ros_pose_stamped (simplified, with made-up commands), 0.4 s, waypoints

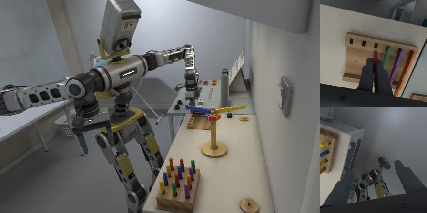R 360 -384 270, 1 -1 -100, -58 -82 0, 74. L 291 284 102, 1 0 -100, -34 94 0, 5. Base. Camera 910 -649 628, -63 66 -40, 76 64 -13
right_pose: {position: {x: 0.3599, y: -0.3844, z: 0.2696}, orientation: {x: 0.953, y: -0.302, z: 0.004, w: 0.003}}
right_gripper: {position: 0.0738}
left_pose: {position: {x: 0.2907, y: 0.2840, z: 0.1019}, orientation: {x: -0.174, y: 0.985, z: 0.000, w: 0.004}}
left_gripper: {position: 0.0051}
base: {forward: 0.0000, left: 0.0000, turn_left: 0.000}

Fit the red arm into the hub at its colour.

right_pose: {position: {x: 0.3599, y: -0.3846, z: 0.2696}, orientation: {x: 0.953, y: -0.302, z: 0.004, w: 0.003}}
left_pose: {position: {x: 0.3313, y: 0.2457, z: 0.2215}, orientation: {x: 0.046, y: 0.999, z: -0.001, w: 0.002}}
left_gripper: {position: 0.0001}
